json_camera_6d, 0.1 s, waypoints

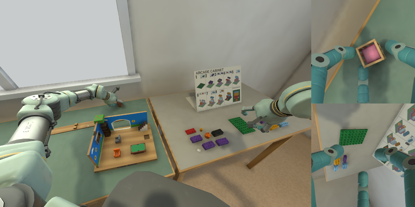R 437 58 504, 22 28 93, -3 -96 29, 49, tips 0 -41 146, 25 15 147, -24 14 147. L -301 -12 887, 17 24 95, 96 17 -22, 42, tips 0 45 147, 18 -10 147, -18 -10 146. Base. Camera 591, 0 -78 -63
{"right": {"position": [0.437, 0.058, 0.504], "rotation": [-0.974, 0.092, 0.207, -0.028, -0.955, 0.294], "gripper": 0.049, "thumb": [0.000, -0.041, 0.146], "index": [0.025, 0.015, 0.147], "middle": [-0.024, 0.014, 0.147]}, "left": {"position": [-0.301, -0.012, 0.887], "rotation": [0.212, -0.955, 0.206, 0.962, 0.167, -0.217], "gripper": 0.042, "thumb": [0.000, 0.045, 0.147], "index": [0.018, -0.010, 0.147], "middle": [-0.018, -0.010, 0.146]}, "base": [0.000, 0.000, 0.000]}

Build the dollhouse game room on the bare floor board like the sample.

{"right": {"position": [0.437, 0.058, 0.504], "rotation": [-0.972, 0.098, 0.212, -0.031, -0.954, 0.297], "gripper": 0.048, "thumb": [0.000, -0.041, 0.146], "index": [0.024, 0.014, 0.147], "middle": [-0.025, 0.014, 0.146]}, "left": {"position": [-0.301, -0.010, 0.890], "rotation": [0.212, -0.956, 0.204, 0.962, 0.167, -0.217], "gripper": 0.042, "thumb": [0.000, 0.045, 0.147], "index": [0.019, -0.010, 0.147], "middle": [-0.018, -0.010, 0.146]}, "base": [0.000, -0.001, 0.000]}
